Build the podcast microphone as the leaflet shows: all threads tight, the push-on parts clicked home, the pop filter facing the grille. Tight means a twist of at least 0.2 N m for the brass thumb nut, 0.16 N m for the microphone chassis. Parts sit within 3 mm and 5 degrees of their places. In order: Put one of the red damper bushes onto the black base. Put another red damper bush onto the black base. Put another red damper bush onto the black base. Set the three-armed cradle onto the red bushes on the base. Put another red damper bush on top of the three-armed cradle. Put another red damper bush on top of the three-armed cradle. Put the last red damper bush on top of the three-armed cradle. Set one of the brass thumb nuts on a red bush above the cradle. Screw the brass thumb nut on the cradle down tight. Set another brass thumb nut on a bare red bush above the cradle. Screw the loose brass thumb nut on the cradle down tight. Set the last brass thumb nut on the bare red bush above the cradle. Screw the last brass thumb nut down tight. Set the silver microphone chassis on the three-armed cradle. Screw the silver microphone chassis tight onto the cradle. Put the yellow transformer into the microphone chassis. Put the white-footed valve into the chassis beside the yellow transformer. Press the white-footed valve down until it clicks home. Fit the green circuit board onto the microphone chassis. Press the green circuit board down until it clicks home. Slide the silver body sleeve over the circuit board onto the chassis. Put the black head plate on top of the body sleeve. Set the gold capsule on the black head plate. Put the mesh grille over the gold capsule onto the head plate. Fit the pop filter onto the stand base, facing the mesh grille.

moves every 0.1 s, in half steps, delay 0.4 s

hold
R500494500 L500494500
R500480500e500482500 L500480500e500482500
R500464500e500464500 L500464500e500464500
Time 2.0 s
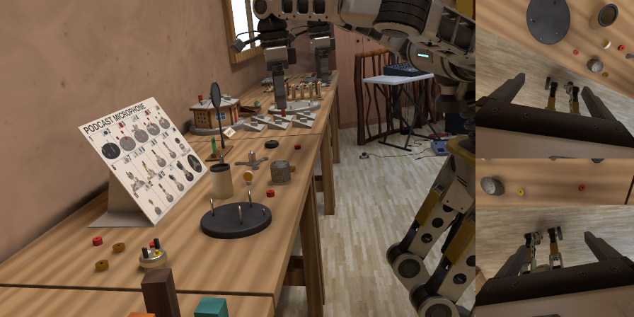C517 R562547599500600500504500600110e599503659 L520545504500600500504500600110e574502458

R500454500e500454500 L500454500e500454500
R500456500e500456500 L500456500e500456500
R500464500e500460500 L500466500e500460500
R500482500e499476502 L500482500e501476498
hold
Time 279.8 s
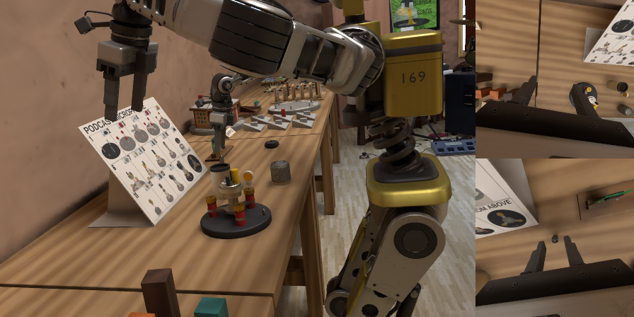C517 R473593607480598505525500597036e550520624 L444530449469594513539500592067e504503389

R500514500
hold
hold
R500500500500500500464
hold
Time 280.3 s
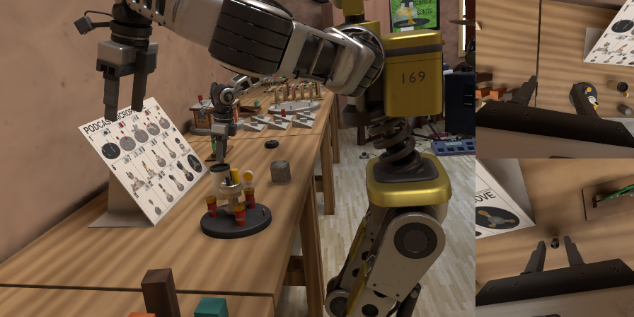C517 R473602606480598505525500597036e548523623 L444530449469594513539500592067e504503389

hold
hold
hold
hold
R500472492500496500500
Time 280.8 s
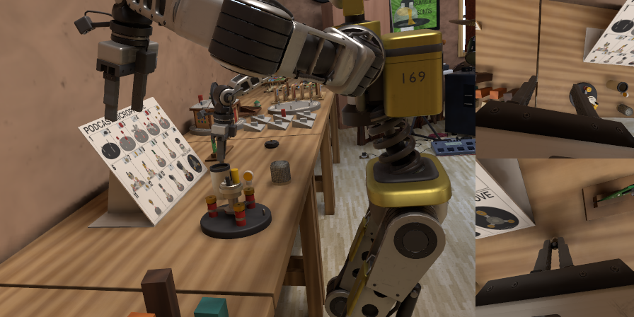C517 R473603606480598505525500597014e548523623 L444530449469594513539500592067e504503389

R502446480500492500500
R504436451500488500500e500470500 Le500500500
R506442423500484500500
R505450406501482498500
R506460400501482498500
R507464398500482500500
R507468396498484499500
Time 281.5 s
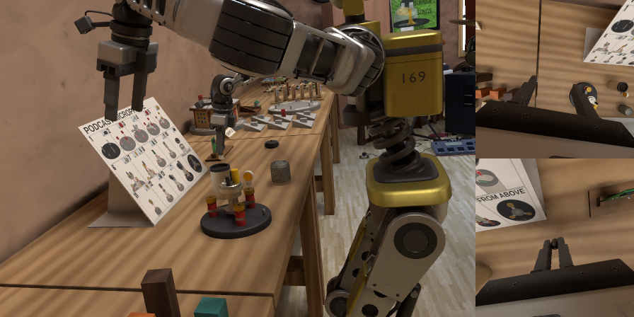C517 R473592599480598504519500598014e549519623 L444530449469594513539500592067e504503389

R507468396498484499500e454476472
R507468396500484500500
R507470398500484500500
R507470396498482499500
R507468396498482499500
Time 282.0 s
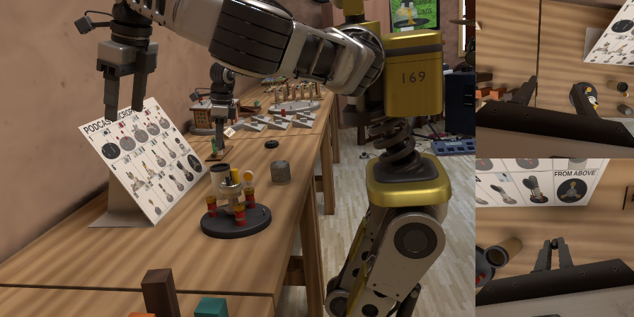C517 R475582572480598501503500600014e541515619 L444530449469594513539500592067e504503389

R509468396500482500500
R509470396500482500500
R509470396500482500500e450478435
R509470398500482500500e454472428
R507468396499482502500
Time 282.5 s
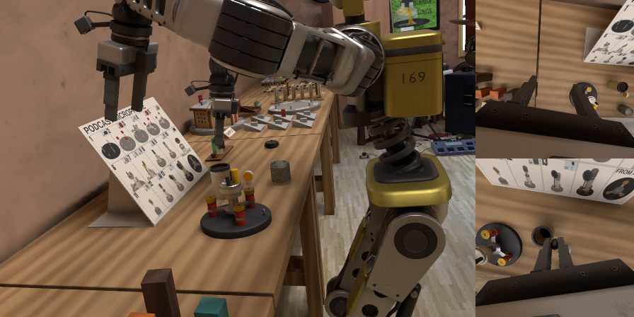C517 R477573544480598498487500599014e526509608 L444530449469594513539500592067e504503389

R508472394498482499500
R508476394498482499500
R509488396500482500500
R510500403499482502500
R505524433498488501500
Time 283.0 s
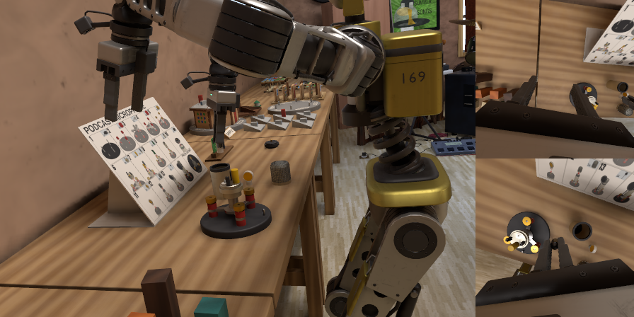C517 R480565516480598495470499595014e513503589 L444530449469594513539500592067e504503389

R501540467498494499500
R500532492
hold
hold
hold
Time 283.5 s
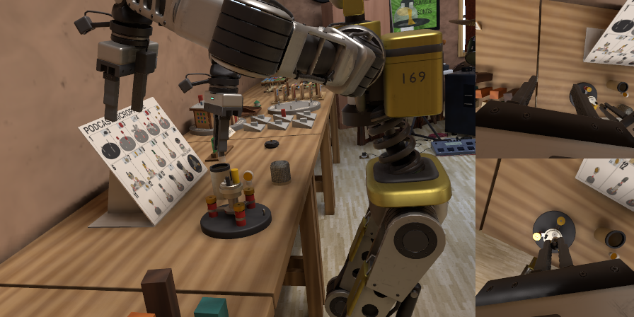C517 R482566493482598492457500590014e505503569 L444530449469594513539500592067e504503389

hold
R498500501
R498506501
R498512499
R500520500
R500526500
R500528500
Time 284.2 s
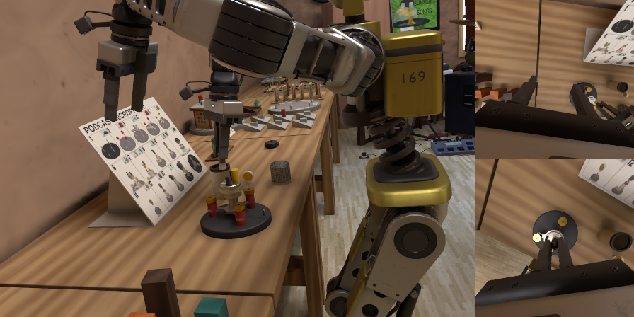C517 R482569493482598491457500590014e504505568 L444530449469594513539500592067e504503389

R500526500
R500516500
hold
hold
hold
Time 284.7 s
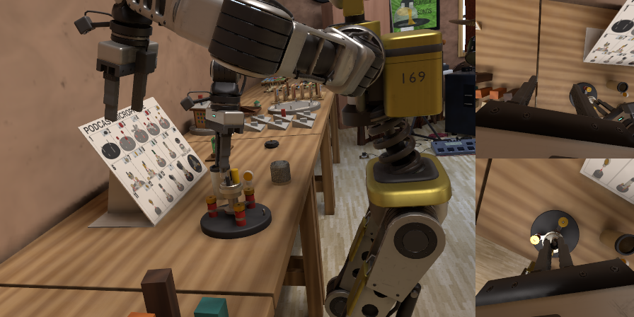C517 R481575492482598491457500590014e504508567 L444530449469594513539500592067e504503389

R500504500
R500510500
hold
hold
hold
R500512500
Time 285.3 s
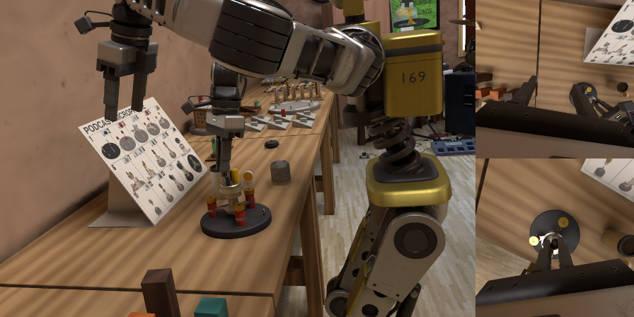C517 R482577493482598491457500590014e503509567 L444530449469594513539500592067e504503389

R498518499
R498522499
R498524499
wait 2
R500512500
R500504500
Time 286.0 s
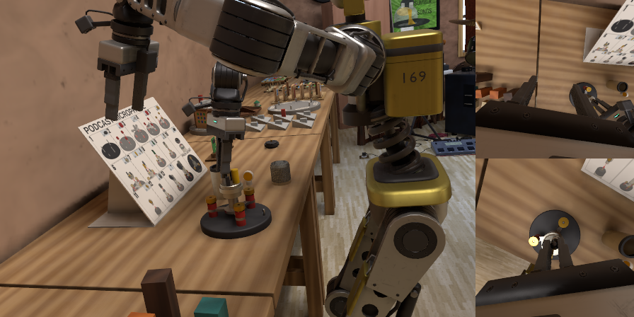C517 R481577493481598491457500590014e503510567 L445530449469594513539500592067e504503389

R500502500
hold
R500500500
hold
R500500500500500500511
hold
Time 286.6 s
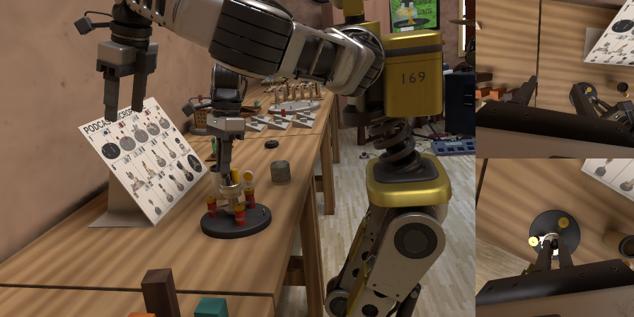C517 R481578493481598491457500590014e503510567 L444530449469594513539500592067e504503389

hold
hold
R500498500
R500486500
R500474500
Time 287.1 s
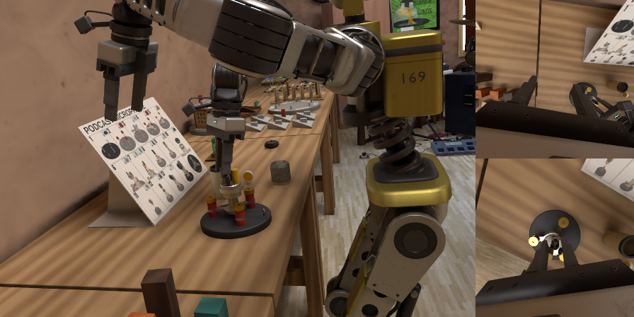C517 R481578493481598491457500590025e503510567 L444530449469594513539500592067e504503389

R500466500
R499468502502500499500
R499482502505500489500
R501498504508500479475
R500506506511500476500
R500506506511500478500
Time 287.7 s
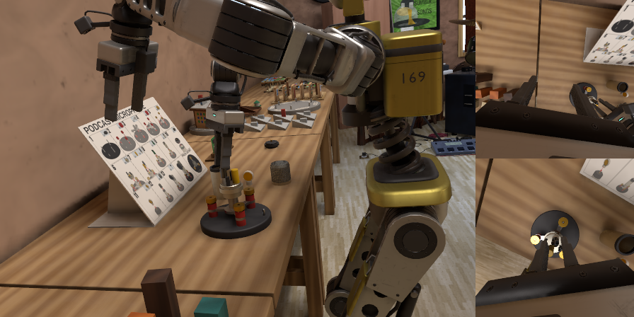C517 R482573493481598491457500590025e504507568 L444530449469594513539500592067e504503389

R501504502506500485500
hold
R500502500
R499504502
R499510502
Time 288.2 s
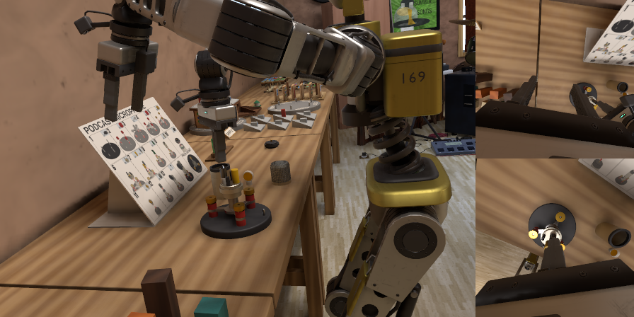C517 R481571494497600499457500590000e503508563 L444530449469594513539500592067e504503389

R498514499
hold
R500504500
hold
hold
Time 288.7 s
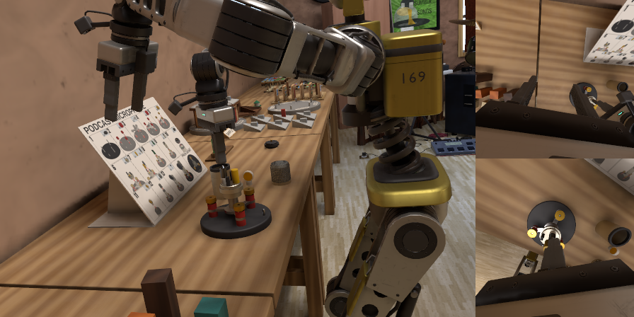C517 R482572494500600500457500590000e503509563 L444530449469594513539500592067e504503389

R500514500502500501500
R500526500
R500532500
R499536502
R499538502
R500536500
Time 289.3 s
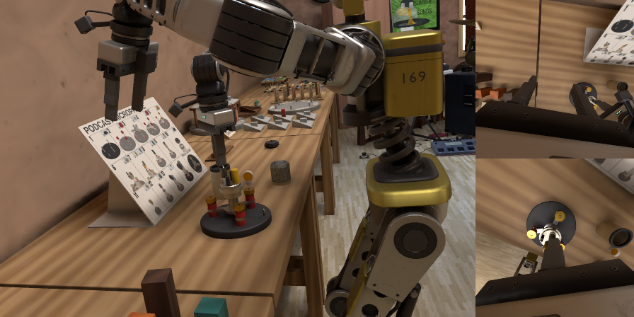C517 R481573494499600500457500590000e503510562 L445530449469594513539500592067e504503389

R500522500
R500508500
R500504500
hold
R500504500
hold
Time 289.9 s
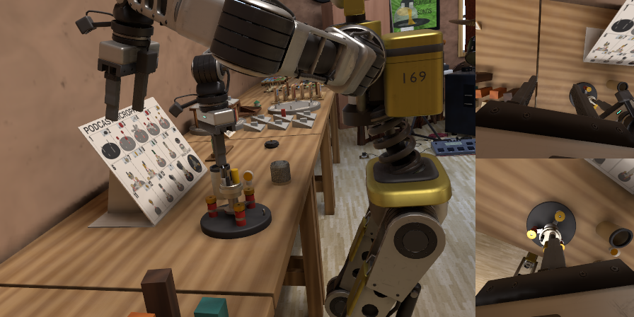C517 R481573494499600500457500590000e503510562 L445530449469594513539500592067e504503389

R500506500
R500516500
R500526500
R500536500e499508498
R499544502e497514495
R499546502
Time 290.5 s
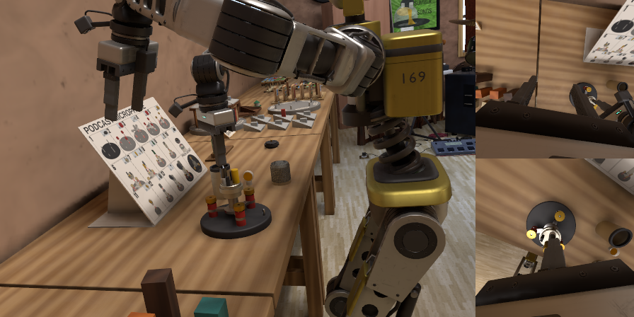C517 R481573494499600500457499590000e503510562 L444530449469594513539500592067e504503389

hold
hold
hold
R499520502
R499494502
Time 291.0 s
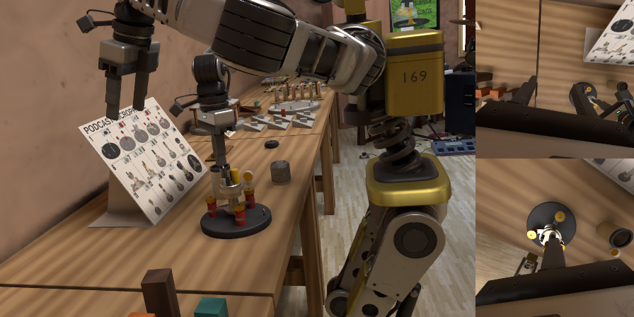C517 R481573494498600499457500590000e503509562 L445530449469594513539500592067e504503389

R495470511502508501500
R489450524501518502500
R483462543499528502500
R473486557499534502526
R468502566499538502500
R468508568499540502500
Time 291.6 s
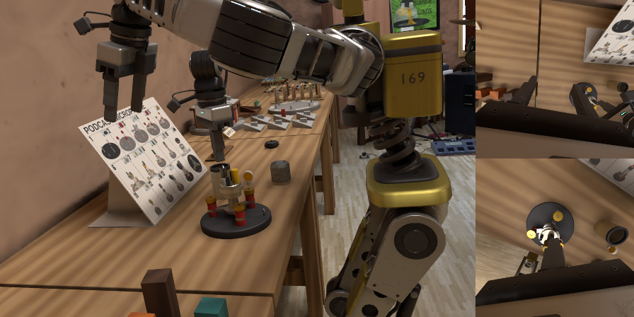C517 R480569496499600500461499592000e503508563 L444530449469594513539500592067e504503389

R467512570499538502500
R467516572499538502500
R467516572501538502500
R469516572501538502500
R470518575501538502500
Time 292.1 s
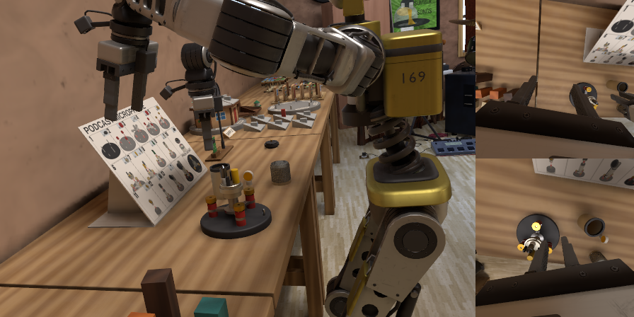C517 R474566510498600500489499599026e506505574 L444530449469594513539500592067e504503389

R471518577499540502500
R473514578501540502500e520500537
R477512579501538502500e521498535
R480510582501538502500
R483510587501538502500
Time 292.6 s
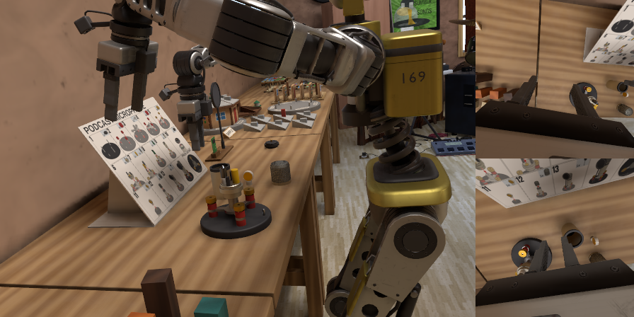C517 R465571531496600502528499596026e510507586 L444530449469594513539500592067e504503389

R488510590503538503500
R492508591503538503500
R494506592503538503500
R497504595503538503500
R501502598503538503500
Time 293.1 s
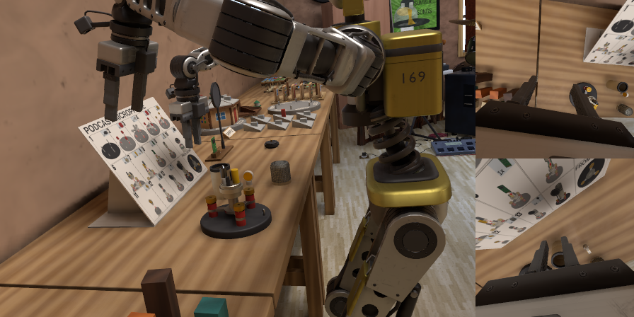C517 R459574554495600504561500580026e516508596 L444530449469594513539500592067e504503389

R504500601503538503500
R510498603503538503500e535494531
R513498606504538501500
R513496606506538502500
R515498606506538502500
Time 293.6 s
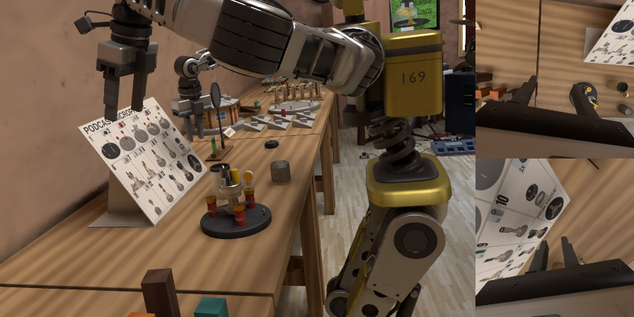C517 R458575577494599509583500556026e524509606 L444530449469594513539500592067e504503389

R517498607506538502500
R517502605504538501500
R515506598504538501500
R514510594504538499500
R513516585506538500500
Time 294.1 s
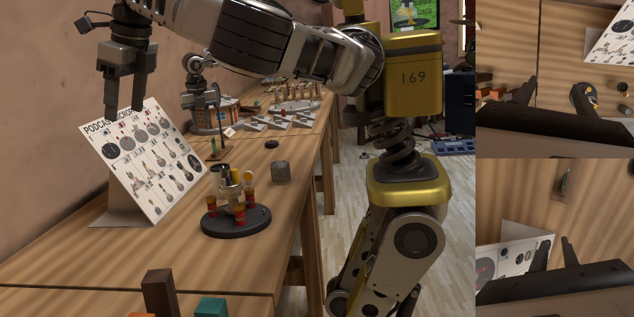C517 R461575605497599514597500524026e533509614 L444530449469594513539500592067e504503389

R512526572506536500500
R507538546504526499500
R503544520502514501500
R499530504
hold
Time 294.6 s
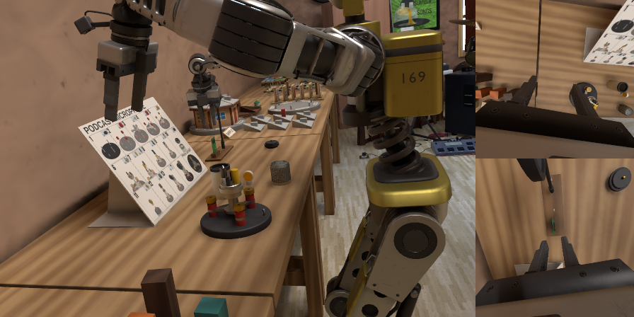C517 R466577633503598519599500484026e536512616 L444530449469594513539500592067e504503389

R500500500500500500500
hold
R500502500
R498518499
R498534499
R498542499500502500500
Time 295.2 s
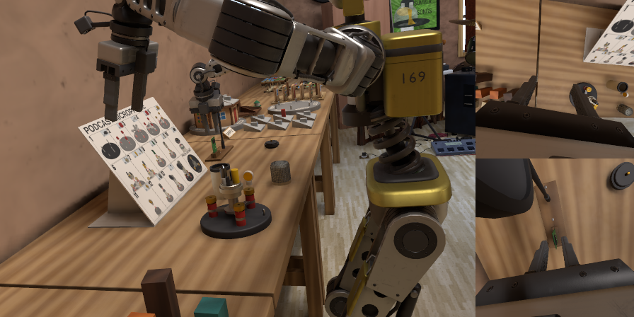C517 R467585637505598519597500475026e534517615 L444530449469594513539500592067e504503389

R498540499
R499528498
R498514499
hold
R500502500
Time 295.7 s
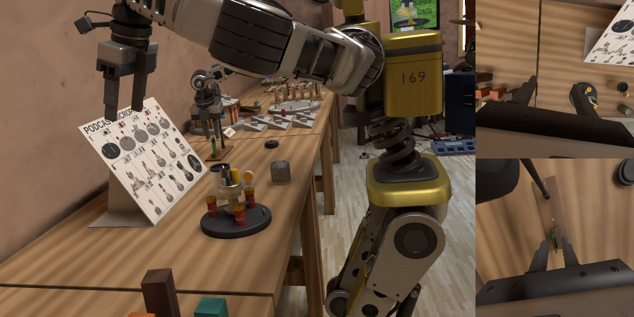C517 R466590637505598519597500474026e533519615 L444530449469594513539500592067e504503389

R500500500500500500474
hold
hold
R500500500
R500500500500500500500
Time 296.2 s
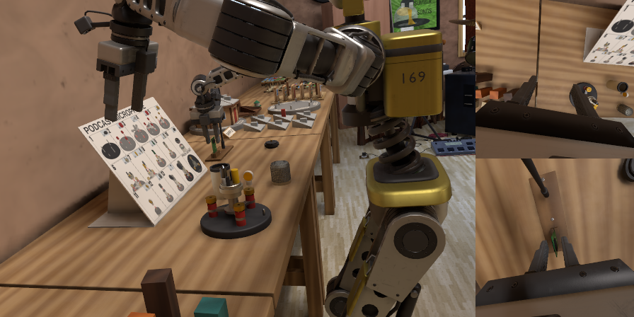C517 R466595637505598519597500474026e532521614 L444530449469594513539500592067e504503389

hold
hold
R498474499e500482500
R499448496e503466503
R502436471e514462508
R508440444
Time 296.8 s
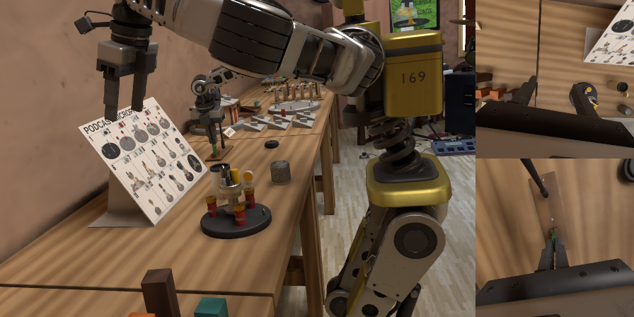C517 R466595637505598519597500474005e532521614 L444530449469594513539500592067e504503389

R511446420
R513456406
R513464398
R514470396
R514474396
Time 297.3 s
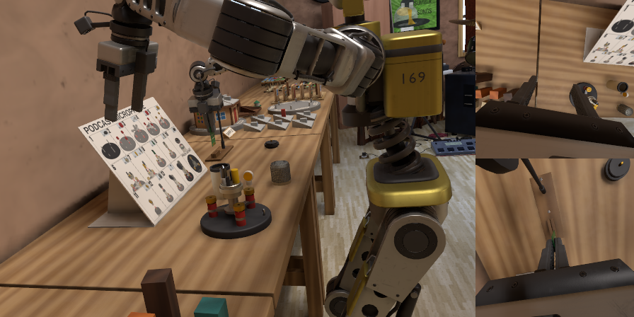C517 R467581629505598519597501474005e535514616 L444530449469594513539500592067e504503389

R512476395
R512476393e479474479
R514476394
R514476396
R514476396498498499500
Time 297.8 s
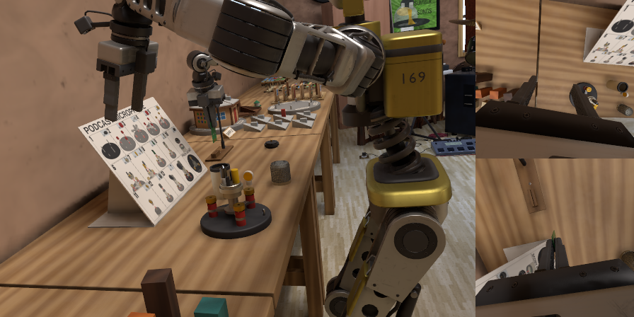C517 R471572602505598520597500474005e536508615 L444530449469594513539500592067e504503389

R514476394
R514476394
R512476395
R512476395e460476443
R514476396e462474437
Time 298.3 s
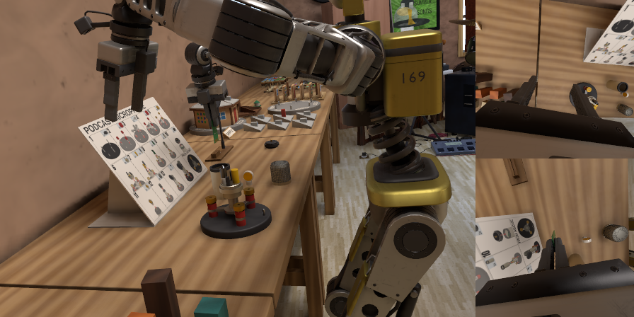C517 R475566573505598519597500475005e529502608 L444530449469594513539500592067e504503389

R514476396
R514476396
R514476396
R514478394
R512478393
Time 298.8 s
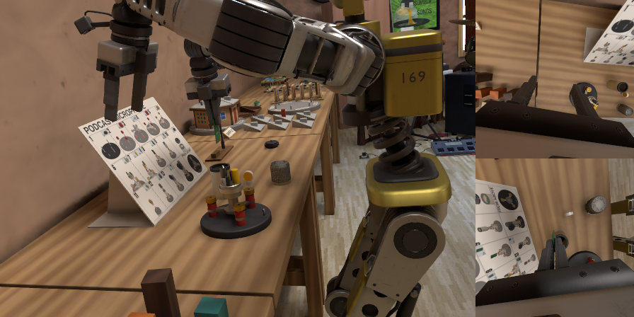C517 R478559545505598519597500475005e518496594 L444530449469594513539500592067e504503389

R512480395500498500500
R514484396
R514494394
R513506400
R510526430e496510436
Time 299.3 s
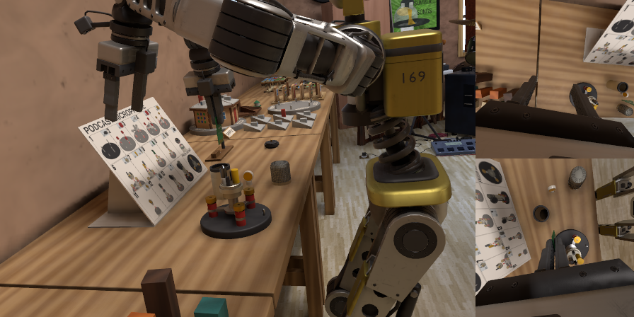C517 R482553516505598519597500475005e510493573 L444530449469594513539500592067e504503389

R504540466
R501530490
hold
hold
hold
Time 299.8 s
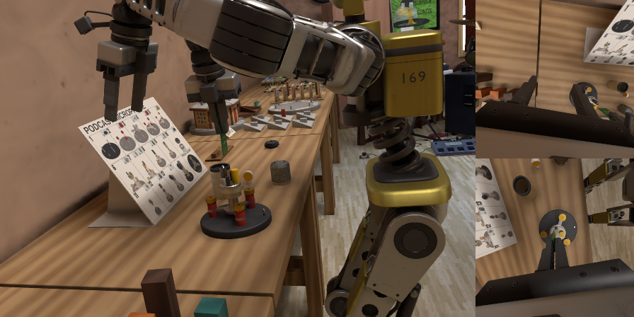C517 R485555493505598520597500476005e507493550 L444530449469594513539500592067e504503389

R499506502
R501514502501500498500
R501522502503500497500
R500524500507500498500
R499526498509500498500
R501524496509500498500
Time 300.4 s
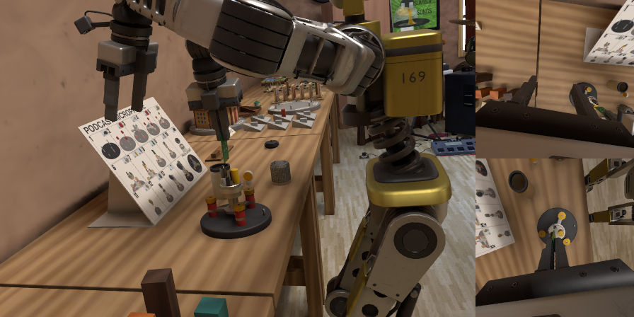C517 R485558492505598519597500476005e506495549 L444530449469594513539500592067e504503389

R501518498
R500508500
R500504500
R500504500
hold
